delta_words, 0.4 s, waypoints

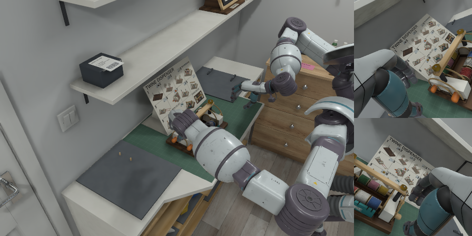R 317 833 1160, -28 93 23, -75 -36 56, 49, tips 21 23 153, 34 93 154, 9 93 154. L -5 821 920, -9 97 24, 30 25 -92, 45, tips 21 -25 153, 34 -91 155, 9 -91 154. Base. Camera 1034, 0 63 78, 100 1 0

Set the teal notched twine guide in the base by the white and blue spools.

done
